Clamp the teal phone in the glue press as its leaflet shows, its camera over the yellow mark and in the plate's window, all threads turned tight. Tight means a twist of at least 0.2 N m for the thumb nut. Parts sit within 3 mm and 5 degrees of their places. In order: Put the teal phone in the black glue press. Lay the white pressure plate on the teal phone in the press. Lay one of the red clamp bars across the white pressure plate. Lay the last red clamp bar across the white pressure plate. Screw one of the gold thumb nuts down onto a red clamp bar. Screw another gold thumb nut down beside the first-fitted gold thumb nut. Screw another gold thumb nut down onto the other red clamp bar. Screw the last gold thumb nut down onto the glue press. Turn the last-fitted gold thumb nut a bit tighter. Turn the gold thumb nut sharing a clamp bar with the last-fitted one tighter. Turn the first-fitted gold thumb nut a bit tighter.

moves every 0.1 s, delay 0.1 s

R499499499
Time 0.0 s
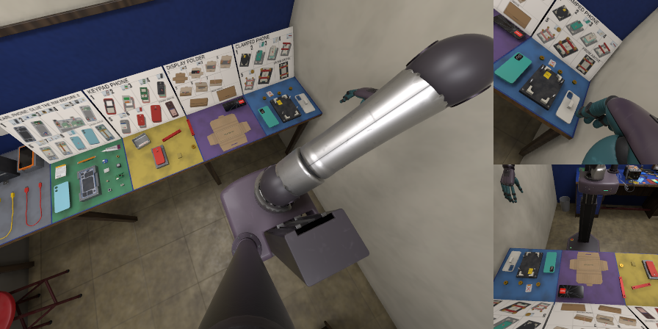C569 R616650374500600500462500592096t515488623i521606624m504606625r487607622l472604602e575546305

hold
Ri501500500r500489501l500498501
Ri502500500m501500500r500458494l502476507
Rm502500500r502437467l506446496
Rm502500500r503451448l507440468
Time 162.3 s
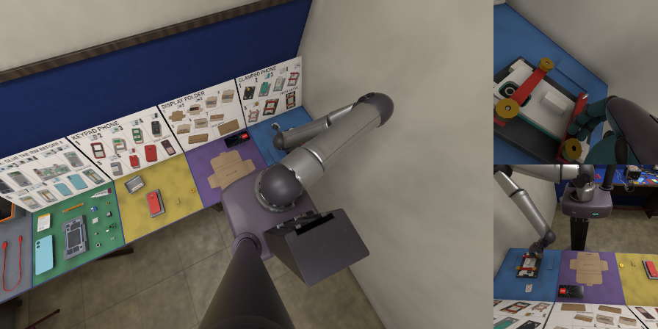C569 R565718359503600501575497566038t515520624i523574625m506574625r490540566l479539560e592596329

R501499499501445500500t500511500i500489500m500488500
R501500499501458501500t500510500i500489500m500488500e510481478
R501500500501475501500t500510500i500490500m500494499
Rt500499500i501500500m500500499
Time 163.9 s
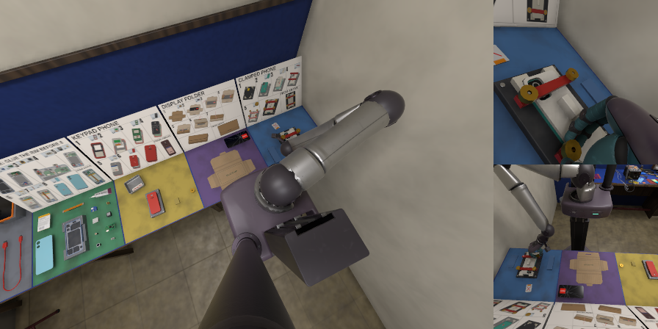C569 R565718359503600502581497558018t515530624i524562626m507563626r490540558l479540552e593596329

R497499499499570500500t501515496i498494498m499491497
R498500499499571500500t501516495i498493497m499490496r500502499l500501499e498538507
R498499500500571500500
R499499500500571500500e504536496
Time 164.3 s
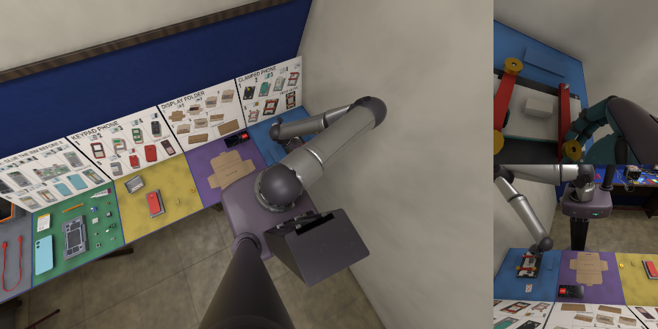C569 R565717359504600499598496480017t515531624i523562625m506563626r490542556l478542551e592606332

R499499500500570500500r500501500
R500499500499570500500
R500500500499570500500e509530484
R500499500500570500500
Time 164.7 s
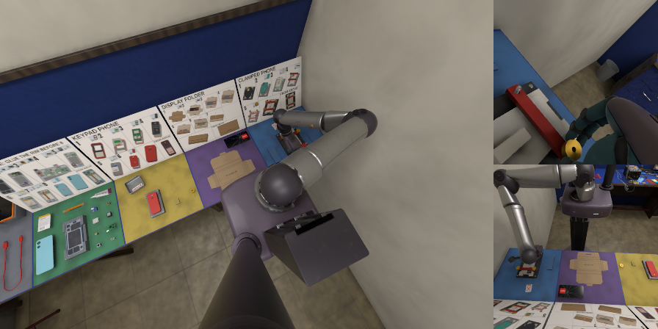C569 R565718359502600497552496415017t515531624i523562625m506563626r490543556l478542551e594618329

R500499500500570500500
R500499500501570500500e517523466
R500499500501570500500
R500499499501570500500
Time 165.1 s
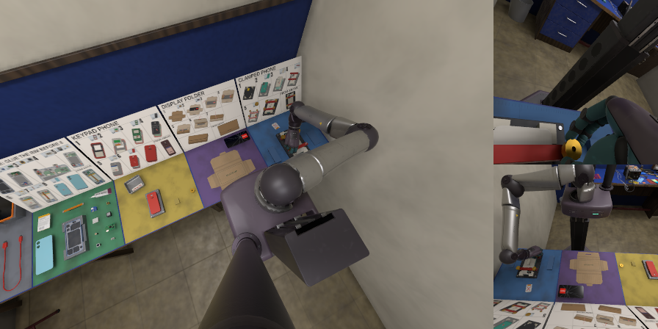C569 R565718359500600496472496404017t516531624i523563625m506563626r490543556l478542551e599626318

R500499499501570500500e520518444
R500499499501568501500t500512496i499493498m500491496
R500499499501559501500t499510497i499494498m500493497
R500499499501544500500t499508498i499496499m500495498
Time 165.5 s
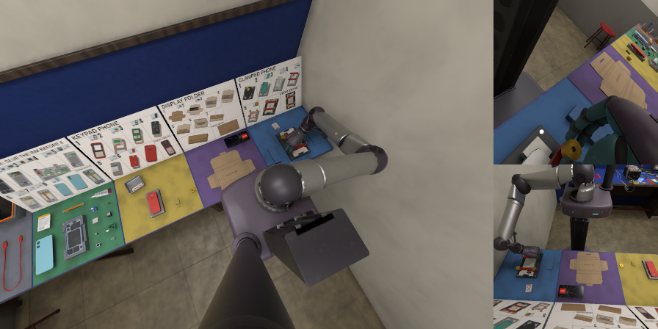C569 R565718359497600498412497452018t516530624i524563625m506563626r490543556l478542551e605631299

R500499500500517500500t500503500i500499500m500498500
R499499501500489500500t501499500i500501500m500501500
R499499501500462500500t501498500i500503500m500503500
R499500501500444500500t500496500i500505500m500505500e486492554
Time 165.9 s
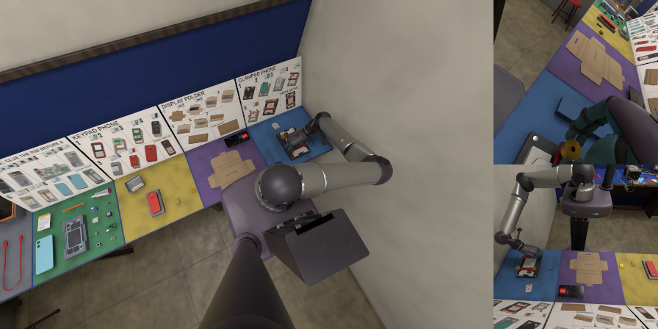C569 R566718359497600499412497454022t516528624i524565625m506565626r490543556l478542551e605630299

R499500500499434500500t499490500i500510500m500510500r500500503l500499504
R499499500499430500500t499492500i500508500m500508499r500499504l500499503
R498499499499429499500t499495500i500504500m500504499r500498507l501498505e479483552
R498499499499428499500l500500503
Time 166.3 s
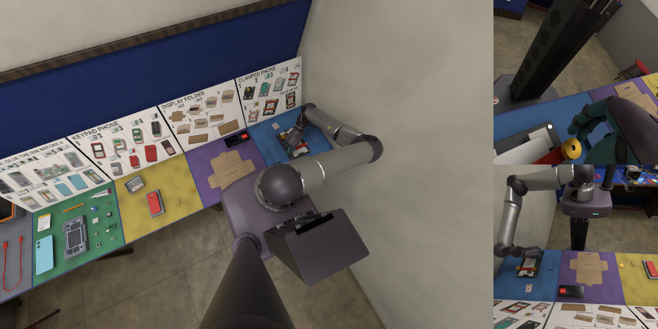C569 R565718359499600497469497405039t515520624i524574625m506574625r490541561l478540554e600626317

R498499498499428499500r499501503l500500503
R499499499499429500500r500500502l500500502e485477529
R498499498499429500500r500500502
R498499498500430500500l500500501
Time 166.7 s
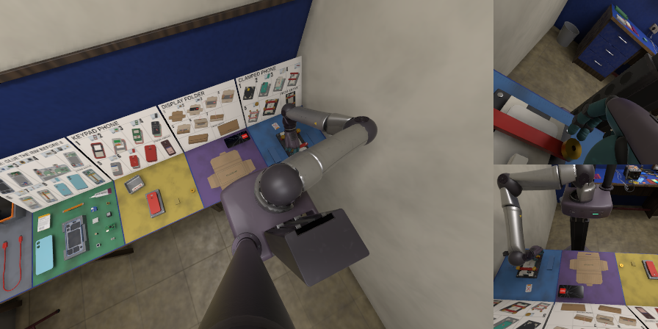C569 R565718359501600497549497413040t515519624i524574625m506574625r490541565l478540558e594619328

R498498497500430499500r500499501l500500501e492470515
R498498497500430500500
R498499496500430500500e497470503
R498499496500430500500e499467499
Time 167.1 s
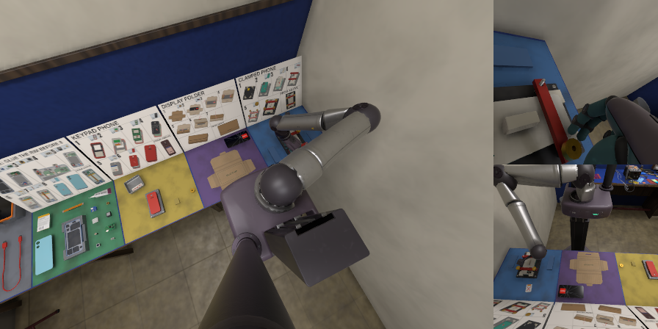C569 R565718359503600499597497477040t515519624i524574625m506574625r490540566l478540559e592608332

R499499496500431500500l501499501e500467495
R499499496500431500500e503465490
R501499497500431500500e506466483
R502500498500434500500t500506500i500494500m500494500
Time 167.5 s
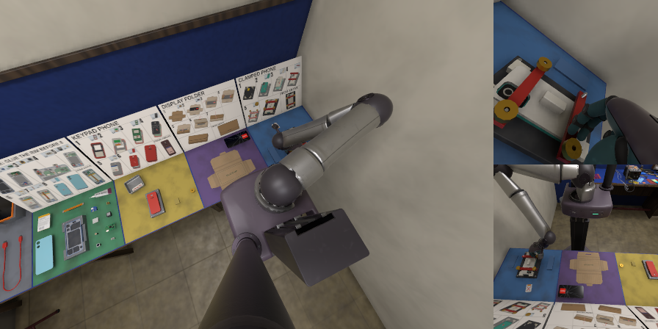C569 R565718358503600501583497555040t515519624i524574625m506574625r490540566l479539560e593597329

R502500499501444500500t500512500i500488500m500488500
R501499499501458501500t500512500i500488500m500488500e509483478
R501499500501475501500t500510500i500494500m500495500
Rt500499500i500498500
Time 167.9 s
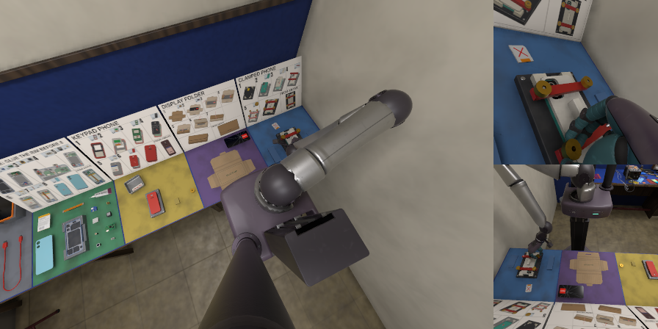C569 R565718359502600503541497591019t515530625i524564626m507565626r490540566l479539560e595589323

Rt500505498i499496499m500496498l500500499
R500500500t500511496i498493498m499493497r500500497l500500497
Rt501517494i498491496m499491496l501500497
Ri499491497r500500497
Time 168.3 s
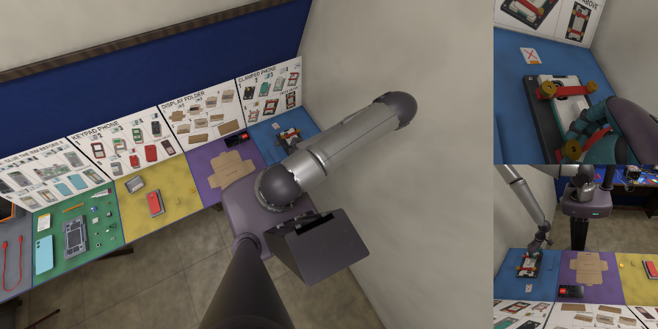C569 R565718359501600503539497592017t516530624i523562625m506563625r490540564l479539557e595589322

R500499499500506500500i499491497m500491497r500500497l501501497
R500499498500515499500t500516495
R499499498500531499500r500500497l500500498e493514516
R498499498499548499500r500500497l500500498
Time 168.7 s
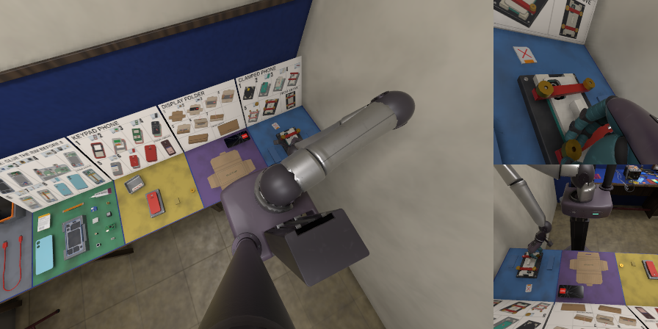C569 R565718359502600503552496585017t515531624i524562625m506564626r490540560l479540554e594591325

R497499498499561500500e491528522
R497499498499567500500
R497499499500569500500r500501498l500501499e496536513
R498499499500570500500
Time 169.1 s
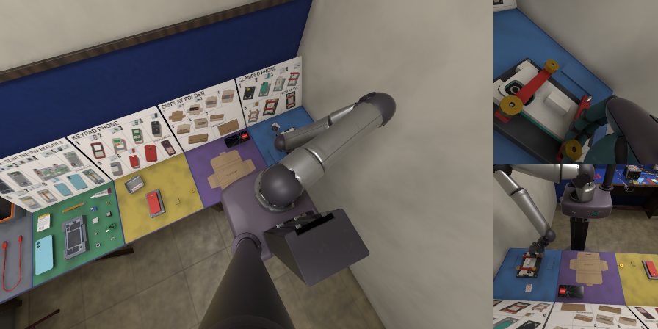C569 R565718359503600501596496528017t514531624i524562625m506564626r490540558l479540552e592600331

R498499499499570500500e501538504
R499499499499570500500m500490496r499501499l500501499
R499499500499570500500e505535493
R499499500500570500500
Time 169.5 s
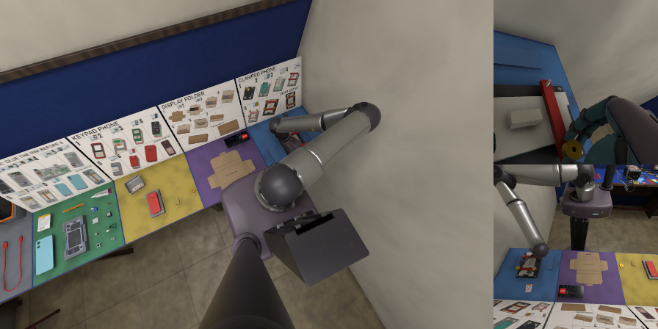C569 R565719359503600498586496449017t514531624i524562625m507564626r490541556l478541551e592613331

R499499500500570500500m499490496r500502499
R500499500500570500500
R500499500500570500500e514525474
R500499500500570500500
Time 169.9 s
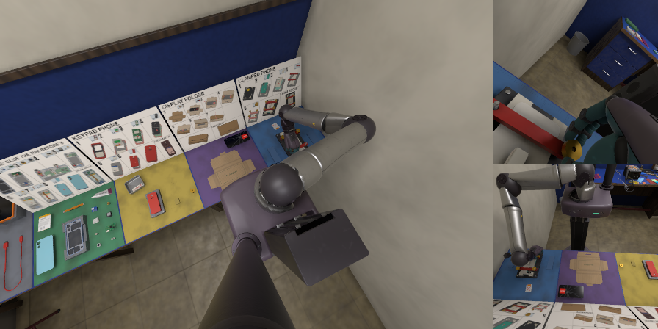C569 R565719359501600496521496402017t515531624i524562625m506564626r490543556l478542551e595622325

R500499500501570500500
R500498500501570500500e520519453
R500499499501570500500
R500499499501570500500
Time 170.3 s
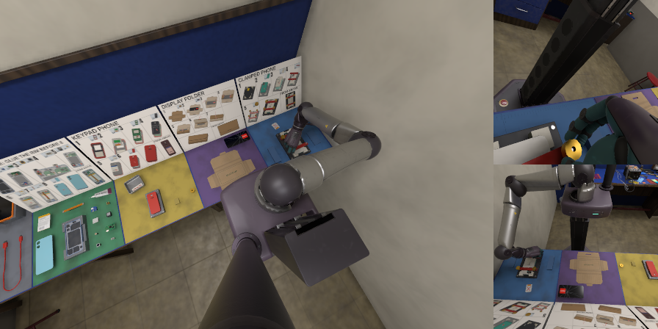C569 R565718359499600496443496418017t515531624i524562625m506564626r490543556l478542551e602629311

R500499499501564500500
R499499499501553500500
Rt501508498i499496499m500495498
R499499500501504501500t500501500i500500501m500499500e501503493
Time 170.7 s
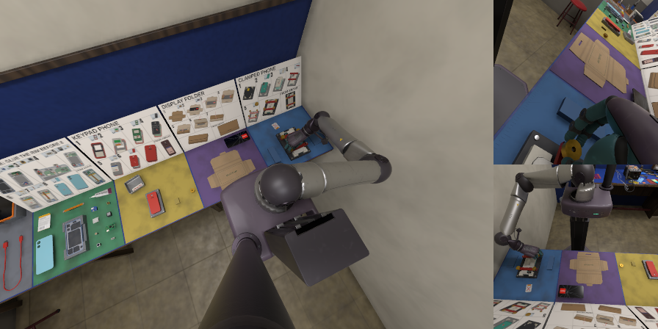C569 R565718359497600498405497469017t515530624i524562625m506564626r490543556l478542551e606631294

R499499501500475501500t500498500i500502500m500502500
R499499501500453500500t500497500i500504500m500504500
R499499501500439500500t499491499i500511499m500511499r500499502l500499501e484491560
R499500500499432499500t499490500i500511500m500509500r500497503l501497503
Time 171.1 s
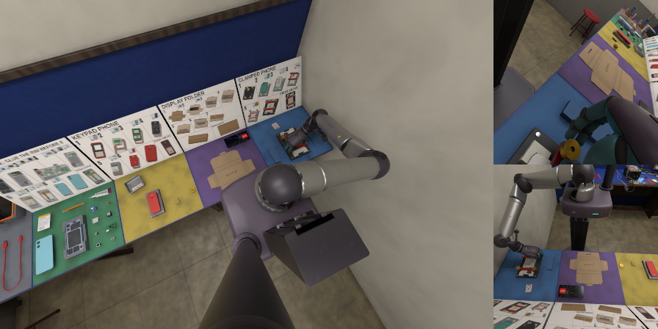C569 R565718359497600498425497434028t515525624i524568626m507569626r490542556l478541551e604630305

R499499500499430499500t500494500i500506500m500505500r500498506l501498505
R499499500499429499500r500499504l500499503e479483550
R498499499499429500500l500500502
R499499498499429500500r500500502l500500502
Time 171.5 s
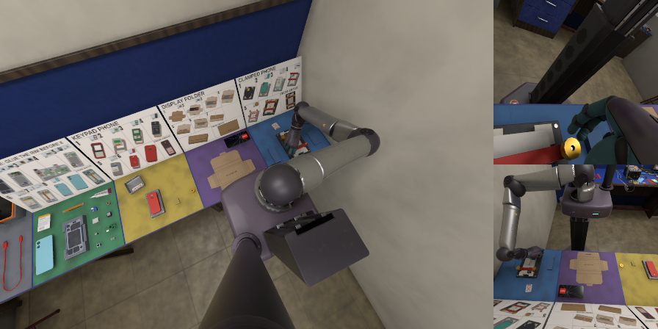C569 R565718359500600497496497400040t515519624i524574626m507574626r490540561l478539556e598624321

R499499498499430499500e486477527
R498499498500430499500r500500502l501500502
R498499498500431500500r500500502
R498498498500431500500r500500502l500500502e492469514
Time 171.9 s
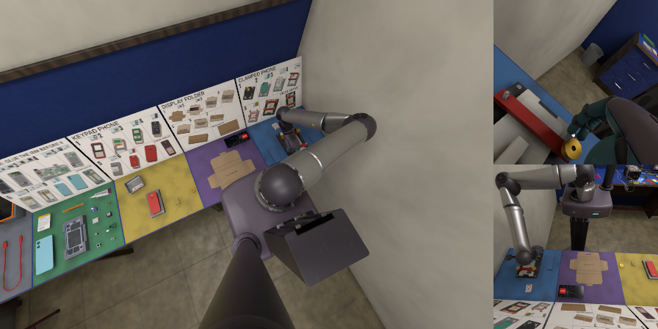C569 R565718359502600498570497429040t515519624i524574626m507574626r490540564l479539558e593616330

R498499497499431500500r500500502e495469508
R498499496500431500500l500500501
R499499496500431500500e498468499
R499499496500431500500e501466494
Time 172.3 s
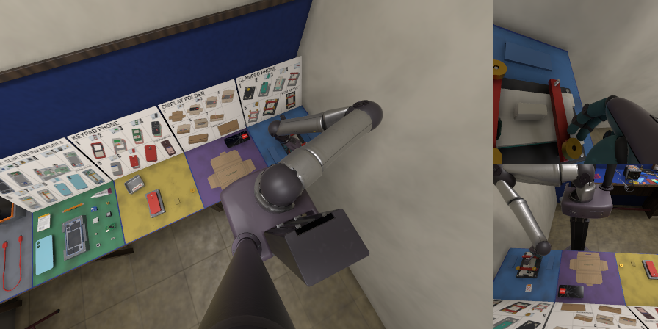C569 R565718359503600499600497502040t515519624i524574626m507574626r490540566l478539559e592605332

R500499496500432500500e504466488
R501499497500432500500e507466482
R501499498501439500500t500511500i499487500m500488500
R501499499501450500500
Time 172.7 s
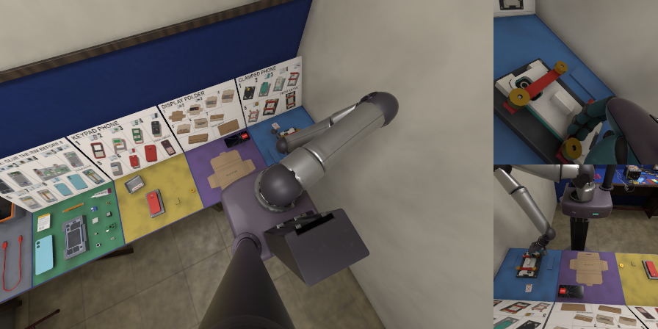C569 R565718359503600502569497572034t515522624i524571626m507571626r490540566l479539559e593594327

R501499500501466501500t500511500i500488499m500487499
Rt500499500i500498499m500498499
Rt500502499i499496499m500497498r500500499l500500499
Rt501510497i498494498m499495497r500500497l501500497
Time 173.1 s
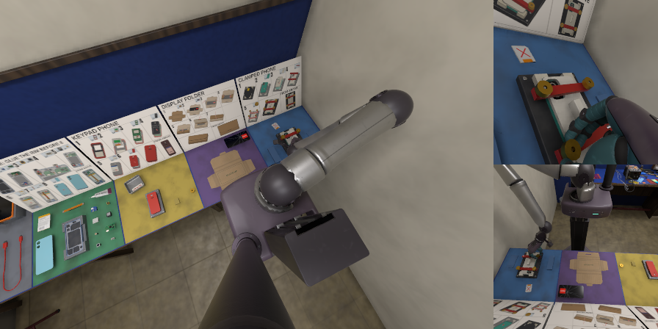C569 R565718359502600503544497590021t515529624i524563626m507565626r490540566l478539559e594589324

Rt501514495i498492497m499492496
R500500499500501500500t501512496i499492497r500500497l501501497
Rt501513496i499490497m500490496r500500497
Rt500508498i499493498m500493498l500500498
R500499499500502500500t500510498i499492498m500492498r500500497l500500498
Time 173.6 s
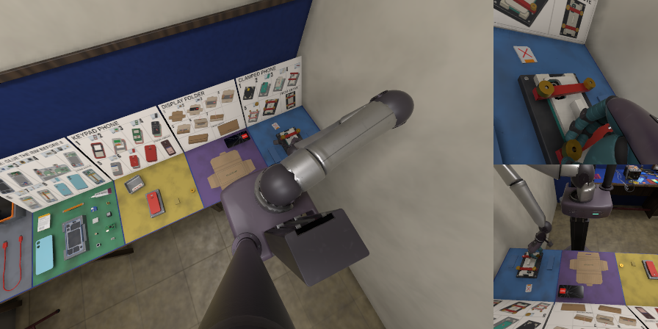C569 R565718359502600503544497590017t515531623i524562625m506564625r490540561l479540555e594590324

R500499498500510500500t501512497i499491498l500500498e500507501
R499499497500522500500t501514496m500491497r500501497l500501498
R498500497500540500500l500501498
R497500498500555500500i498491497e492526521
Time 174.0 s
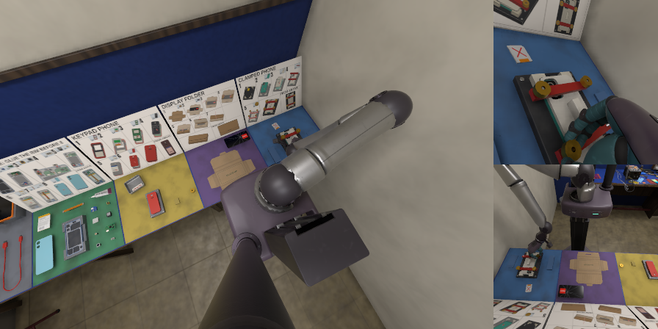C569 R565718359502600503557497582017t515531624i525562626m507564626r490541558l479540553e594592326

R497500498500564499500m499490496r499501499l500501499e493533520
R497499499499568499500
R498500499499569500500e497536510
R498499499499570500500r500501499
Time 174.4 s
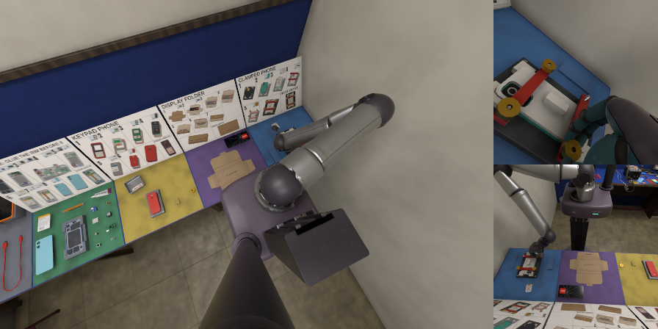C569 R565718359504600501597496525017t515531624i524561626m506564626r490542557l478541551e592603331

R498499499500570500500e502535500
R498499499500569500500
R499500500500569500500e506532491
R499499500500568500500
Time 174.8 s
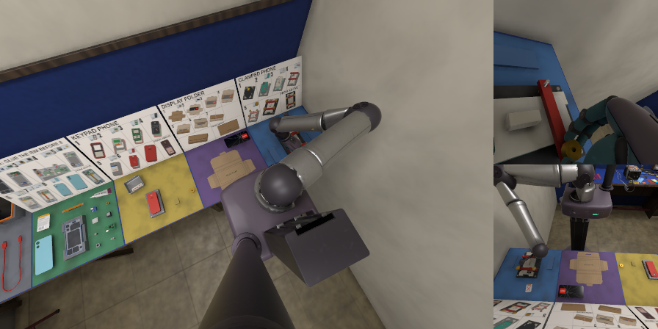C569 R565717359503600498585496447017t515531624i524561626m506564626r490542556l478541551e593613331

R499500500500569500500e511530480
R500499500500568500500
R500499500500568501500
R500499500500568501500e516522467
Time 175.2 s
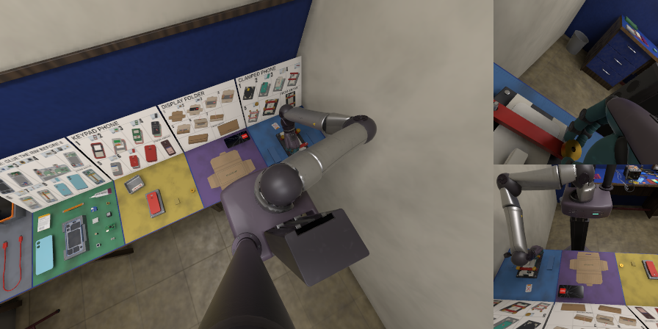C569 R565718359501600496520496402017t515531624i524561626m506564626r490542556l478541551e596623324

R500499500500568500500
R500499500500568500500
R500499499501568500500e519518445
R500499499501566500500t501508498i498493498m500493497r500501499
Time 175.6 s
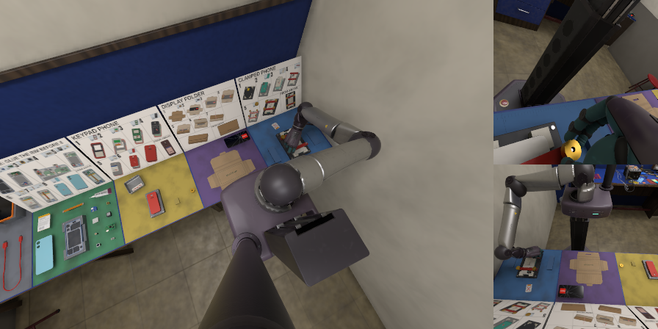C569 R565718359499600496444496417017t515531624i525562626m506563626r490542556l478541551e602629309

R500499499501557500500t501510497i498492497
R500500499501543500500t500507498i499495498m500495498
R500499500501516500500t500503499i500498499m500498499r500499500
R500499500500489500500t500499500i500501500m500501500
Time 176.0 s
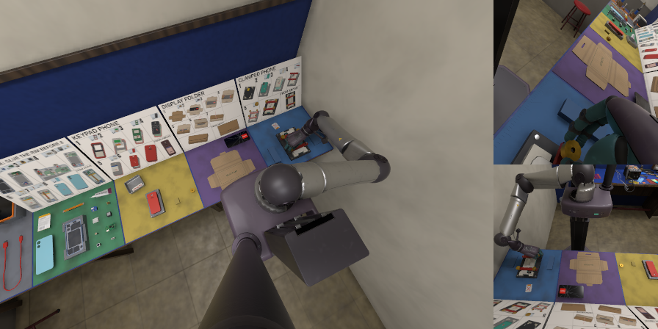C569 R565718359497600498406497466018t515530624i524561625m506563625r490543556l478541551e606632294

R499499501500463500500t500498500i500503500m500503500e492496538
R499499501499445500500t500496500i500505500m500505500
R498500501499435500500t500489500i500512500m500510500r500498503l500499501
R498500500499431500500t500492501i499511500m500508500r500499506l501498505
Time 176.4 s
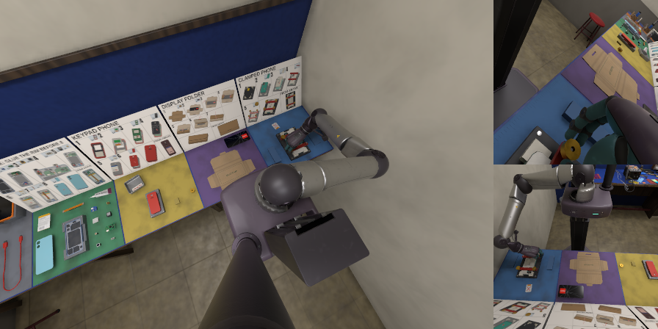C569 R565718359497600498428497431026t515526624i525567625m506568626r490542556l478541551e603629308

R498500499499431500500i499506500m500504500r500499505l500499504e480484549
R499499498499430500500i499500500l500499503
R499498499500430500500t500501500r500500502l500500502
R498499498500430499500i500499500r500500502e485479529
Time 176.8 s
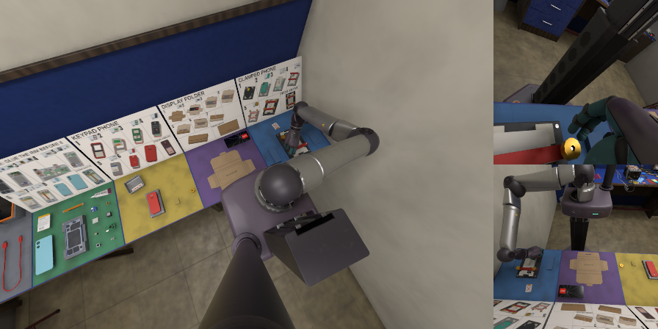C569 R565718359500600496499496400040t515519625i524574625m506574626r490540562l478539556e597623323

R498499498500431499500r500500502l501500502
R498499498500431499500r500500502
R498499498499431500500r500500502l500500502e491472515
R498499497499431500500r500500502
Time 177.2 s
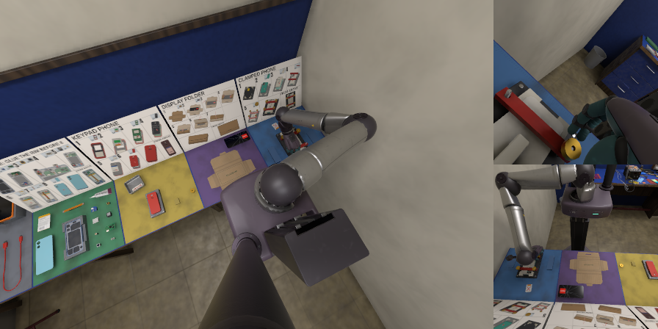C569 R565719359502600498572497431039t515520625i524574625m506574626r490540564l479539558e593615330

R498499497500431500500l500500501e496469505
R498499496500431500500
R499499496500432500500e501467495
R499498496500432500500e503466490
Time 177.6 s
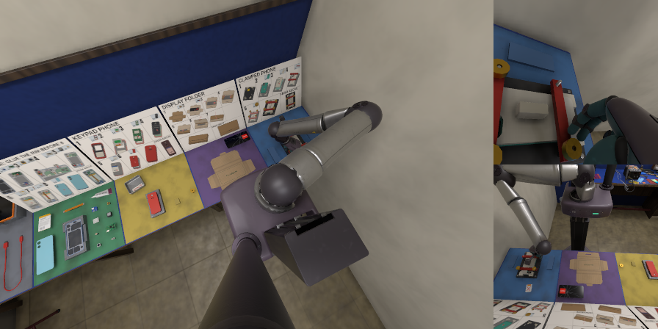C569 R565719359504600500599496515039t515520625i524574625m506574626r490540566l478539559e592604332

R501499497500433500500e506467484
R501499498500435500500t500506500i500494500m500493500
R501499499501445501500t500513500i500488500m500487500
R501499499501458501500t500512500i500488500m500487500e509481479
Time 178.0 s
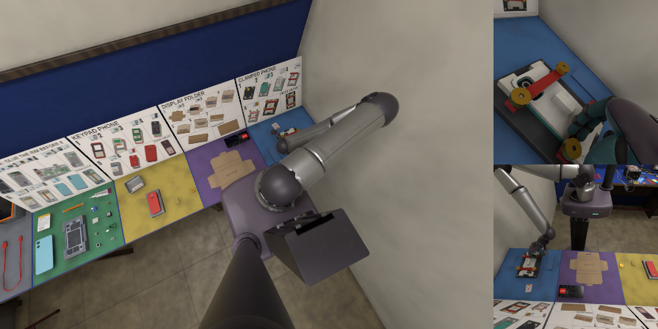C569 R565718359503600502568497574032t515523625i524570626m506570626r490540566l478539559e593592327

R501499500501475501500t500502499i500498499m500498499
Rt500504498i499499499m500498498r500500499l501500499
R500500500t500510496i499496498m500495496r500500497l501500497
Rt501509498m500495498
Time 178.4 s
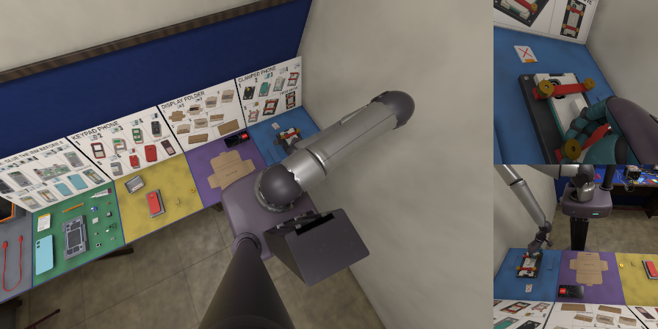C569 R565718359502600503543497590019t515531624i524565625m506565625r490540565l479539558e595590323

Rt501509498i499495499m500494498r500500497l500500497
R500499500500500500500r500500497
Ri499495499m500494498r500500497l500501498
Rr500500497l501501498
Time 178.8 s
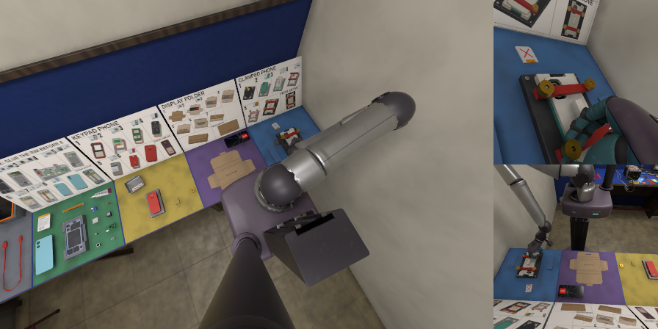C569 R565718359502600503543497590018t516531624i523564625m506564625r490540561l479539555e595590323

R499500499500506500500
R499500498500515500500t500510497r500501497l500501498
R498500498500531500500e495514514
R497499498500547499500
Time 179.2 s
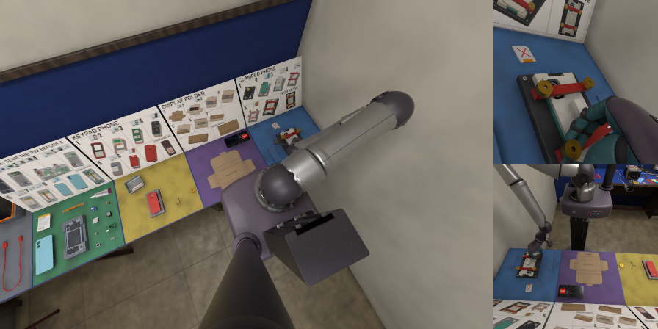C569 R565718359502600503556497583018t515531624i524564625m506564625r490541557l479541552e594591325

R497499498500559499500r499501499l500501498e492530521
R497499499499565499500t501511497i499495499m500493498
R498499499499568500500t502513496i499494498m500492497r500501499e496535512
R498499500499569500500t502514496i499493498m499491497r500502499
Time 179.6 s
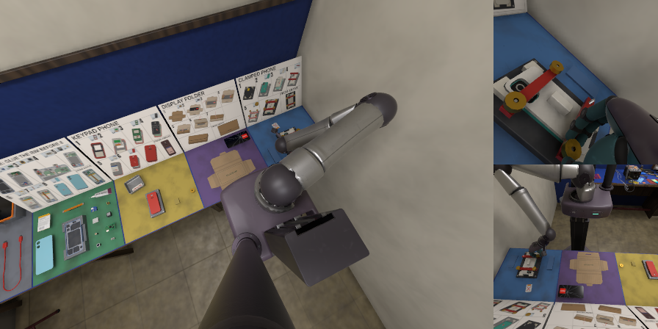C569 R565718359503600501593496536018t515531624i524564625m507565626r490542557l478542551e592601331

R499500500500569500500e501537502
R499499500500568500500i499493498
R499499500500568500500e504534494
R500499500499568500500
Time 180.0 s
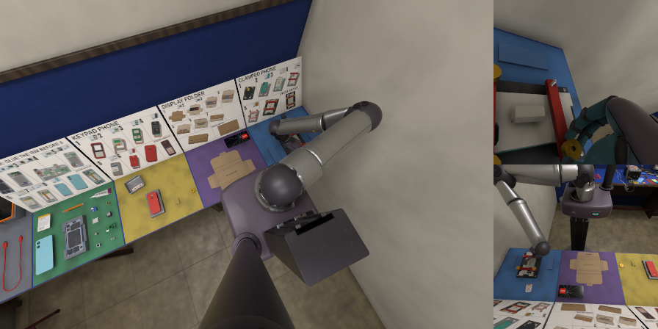C569 R565718359503600499590497457017t515532624i524564625m505564625r490543556l478542550e593613331

R500500500499568500500e509531484
R500499500500568500500
R501499499500568500500
R501499499500568500500e515524469
